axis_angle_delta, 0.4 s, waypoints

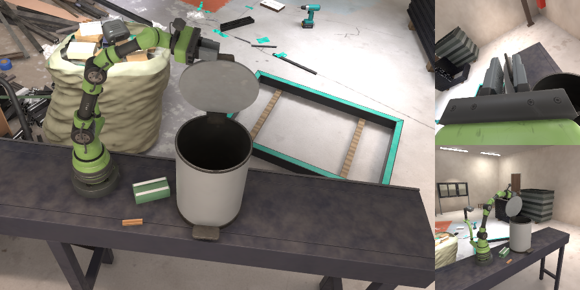R 422 42 621, 99 -10 -6, -11 -95 -29, 18. Camera 485 -876 1240, -2 68 -74, 99 10 7

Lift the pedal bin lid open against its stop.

position: -0.2 6.0 0.3; rotation: -1.00 -0.05 -0.03 12.9; gripper: 1.8
